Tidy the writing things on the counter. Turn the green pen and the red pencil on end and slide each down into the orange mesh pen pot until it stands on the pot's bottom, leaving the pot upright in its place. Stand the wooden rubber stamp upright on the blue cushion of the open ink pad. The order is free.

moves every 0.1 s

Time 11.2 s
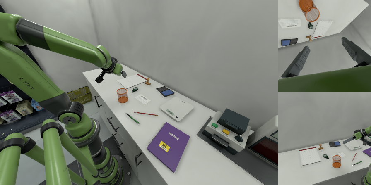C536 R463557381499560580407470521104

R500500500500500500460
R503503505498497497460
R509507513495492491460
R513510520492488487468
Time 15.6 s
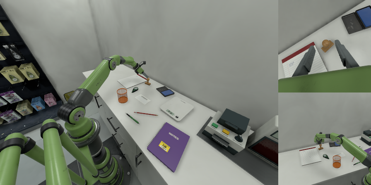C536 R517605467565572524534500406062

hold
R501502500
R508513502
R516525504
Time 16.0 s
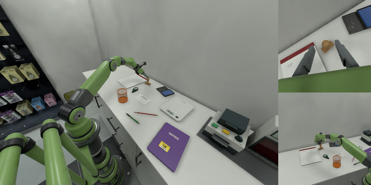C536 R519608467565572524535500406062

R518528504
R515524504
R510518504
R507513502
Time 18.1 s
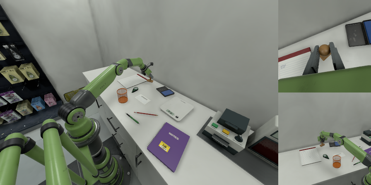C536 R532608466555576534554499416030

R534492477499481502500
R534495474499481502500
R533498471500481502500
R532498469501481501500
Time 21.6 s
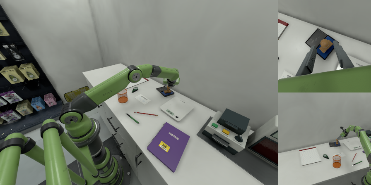C536 R562604421521574564597494475052

R490489485486498488482
R486494486485498488500
R483495485484497489500
R479497484484496489500
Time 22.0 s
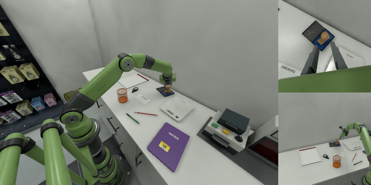C536 R557600414532581549595474482034

R477497483484495490500
R474498482484494490500
R473498480483494490500
R470499479483494491500
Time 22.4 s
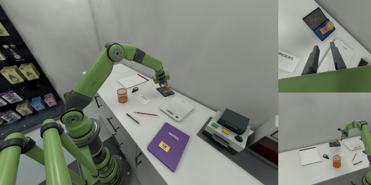C536 R547599407541585533590457497034

R469500479483494492500
R467501478483493494500
R465502477483492494500
R463503476482492495500
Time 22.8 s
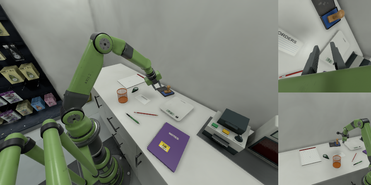C536 R534599398548586518585450516034

R462505476482492496500
R461507474481493498500
R461508473481493499500
R460508473481493500500
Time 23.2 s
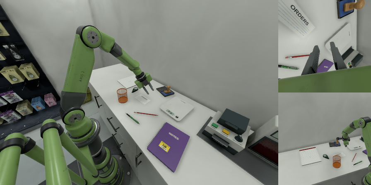C536 R518602388551586501580453538034

R459508472481493500500
R458510472481493501500
R457511471481493503500
R457512471481494504500
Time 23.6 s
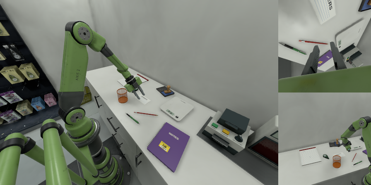C536 R501605377551585484575466557034

R457514472482494505500
R458517472482494506500
R460519472482494507500
R467518476485495507500
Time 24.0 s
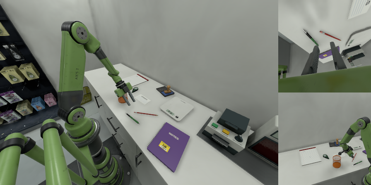C536 R484612365547582467571487569034

R475516482488496506500
R485511489492497504500
R491507493
R496503497498500501500
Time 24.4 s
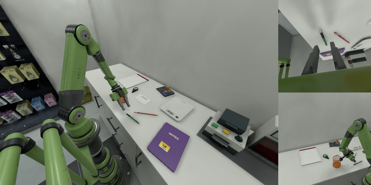C536 R477616360545580460568499573034

hold
hold
hold
R502513498
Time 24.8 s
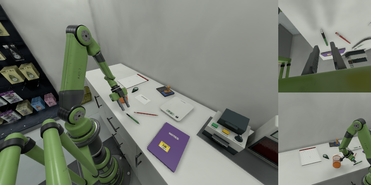C536 R477617360544580459568500573034

R503524495501500500488
R504527494
R503522496
R503516498
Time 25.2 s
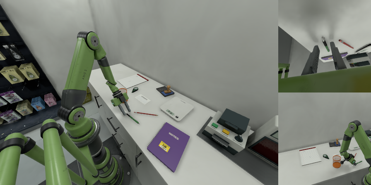C536 R478627358544580459568500573034

R502511498
R502508498
R501506499
hold
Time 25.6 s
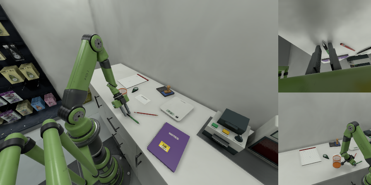C536 R479630357544580459568500573022

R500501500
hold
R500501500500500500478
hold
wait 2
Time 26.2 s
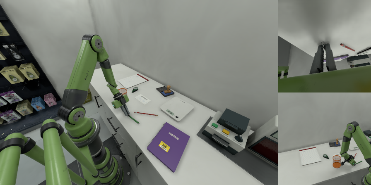C536 R479630357544580459568500573008

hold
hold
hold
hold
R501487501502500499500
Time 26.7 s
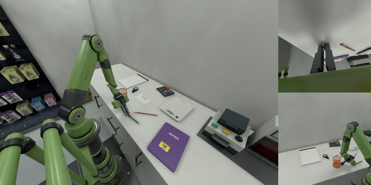C536 R479630357544580459568499573008

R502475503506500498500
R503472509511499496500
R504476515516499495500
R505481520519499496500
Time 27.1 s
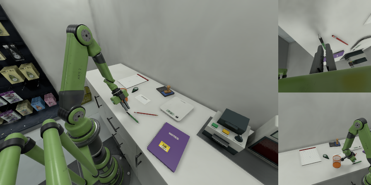C536 R480619361549583474567483572008

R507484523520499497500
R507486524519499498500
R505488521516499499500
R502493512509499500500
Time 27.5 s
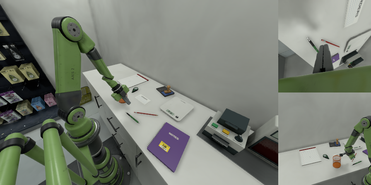C536 R482614370551586495566465567000

hold
hold
R499499494494500498534
R498498489487500496500
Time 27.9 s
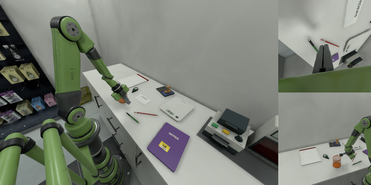C536 R482614369552585492565467568005

R495500486483501497500
R492503486483501501500
R490504487483502505500
R489505489484503506500
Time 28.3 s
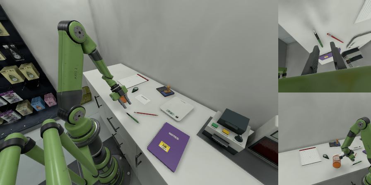C536 R479615364550582471567485573034

R491506491487503506500
R494506493490503505500
R497505496493502504500
R499504498496501502500
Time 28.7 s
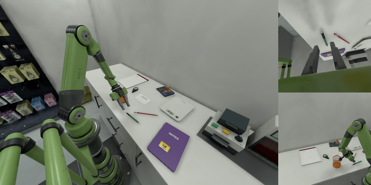C536 R477617361544580459570499572034

hold
hold
R500500500500500500500
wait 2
R503512498
R505523497500500500488
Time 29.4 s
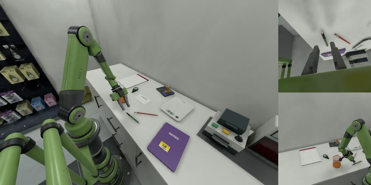C536 R477618361543580458570499572034

R505526496
R503521497
R502516497
R502511498
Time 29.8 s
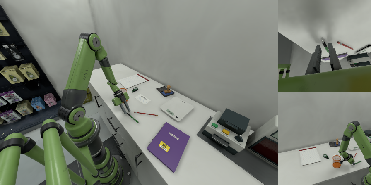C536 R479628359543580458570500572022

R502508498
R502506499
hold
hold
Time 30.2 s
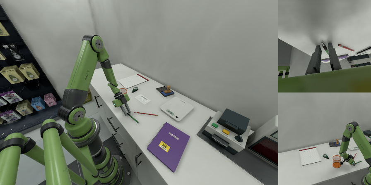C536 R479630359543580458570500572022

R500501500500500500478
hold
R501501500
hold
hold
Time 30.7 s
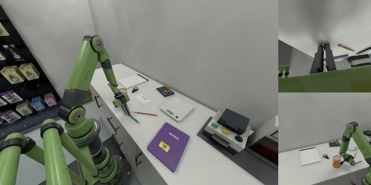C536 R480630359543580458570500572008

hold
hold
hold
R500487501503499499500
R501475503506499498500
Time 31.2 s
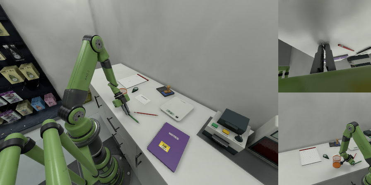C536 R480629359544580459570499572008

R502472508511499496500
R504478513515499495500
R504482517518499495500
R505483520520499496500
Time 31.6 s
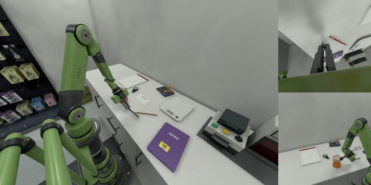C536 R481619364549584476568481571008

R505485523520498498500
R504486525520498499500
R503487525520498500500
R503486525520498502500
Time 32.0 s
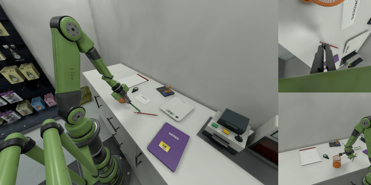C536 R482613373551586501566460564008

R501486524520498504500
R500485524519498505500
R497484523519498506500
R496483522518498507500
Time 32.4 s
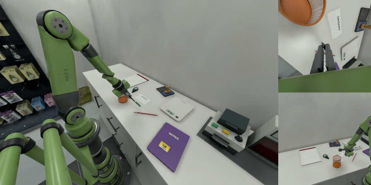C536 R482607383545585526567448553008

R495486516513499507500
R496489511509499506500
R496491508507499505500
R497490509508499505500
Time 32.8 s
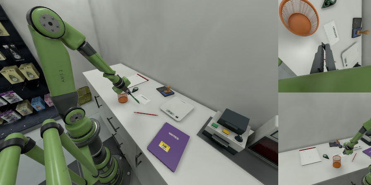C536 R480602388537584540571447546008

R496488511508499506500
R493482513510499509500
R489476515511499512500
R487471516511499515500
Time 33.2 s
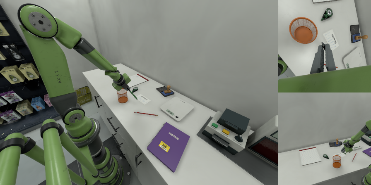C536 R478595393526581552576450540008

R486468516512499516500
R485467515511499517500
R483467515509499518500
R482470515508499519500
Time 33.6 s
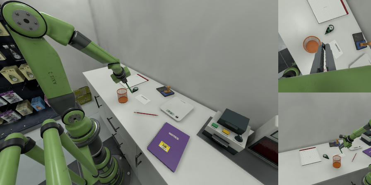C536 R471582400507577563586463535008

R482475514507498519500
R482481514506498520500
R482488513504498519500
R484495511503498517500
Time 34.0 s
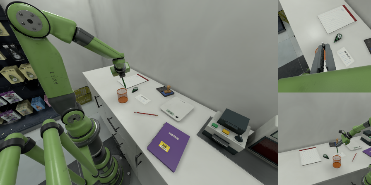C536 R464574405486571569592485535008

R487499509503498515500
R491502506502499511500
R494503503501500507500
hold
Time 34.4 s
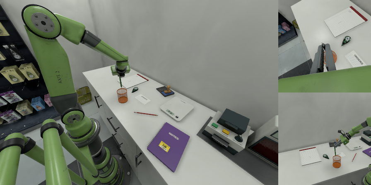C536 R460575408474566570593499536008

hold
R500500500
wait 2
R499512501499500500500
R499531502497500499500
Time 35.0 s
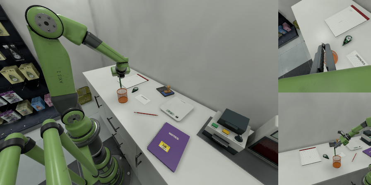C536 R460578408473566570593500536008

R499546503496500499500
R499551503496500498500
R499544503496500498500
R499534502
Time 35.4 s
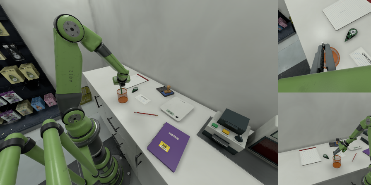C536 R459596409474570566593500536008

R499524501498500499500
R499517501498500499500
R500511501
R500507500500500500513
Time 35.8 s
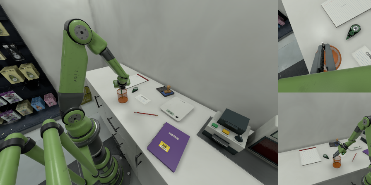C536 R459603410475572565593500536008

hold
R500501500
hold
hold
hold
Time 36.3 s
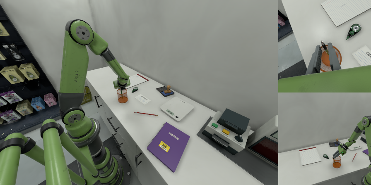C536 R459604410475572565593500536021

R504484490
R508470480499500499500
R510470479499499494500
R508481485499497489500
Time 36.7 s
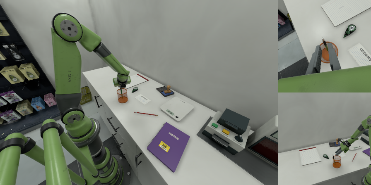C536 R461595404477573564593497537021

R509492488498496485500
R510500490497495483511
R512505490496495482500
R514508489496495481500
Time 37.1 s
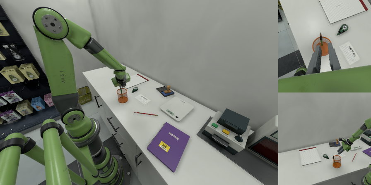C536 R465594399490579561588478543021

R515509488495495481500
R515510487495495482500
R516509487494495482500
R516510487494495482500
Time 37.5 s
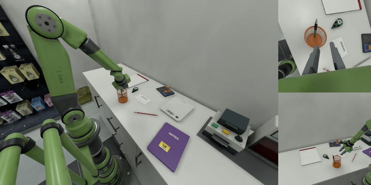C536 R472597394507583555576460551032

R517510487493495482500
R517510485492496483500
R517510485490495483500
R516510485489495484500
